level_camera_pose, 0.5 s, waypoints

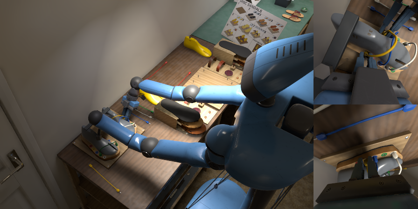R -180 1411 1159, -33 85 -41, 75 -4 -67, 16. L -262 1402 1088, 18 88 45, 93 0 -37, 15. Base. Camera 2285, 0 75 67, 100 0 0
R455853540467585459575496433016 L434851522518588545593500463015 B500500500

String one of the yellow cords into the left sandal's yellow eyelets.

R455853540467585459574496433016 L435850522518589543593499463008
